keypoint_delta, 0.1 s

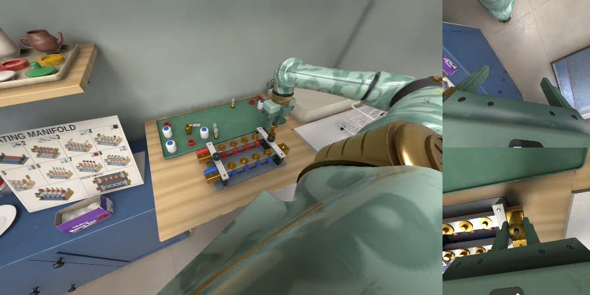R 208 413 460, 2 100 -1, 89 -1 45, 29. L -446 288 -273, -1 100 0, -31 0 -95, 110. Base. Head -42 50. Camera 1411, 0 77 64, 100 0 0

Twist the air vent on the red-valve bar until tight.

R500500499504501503495501498 L500500500 B500500500
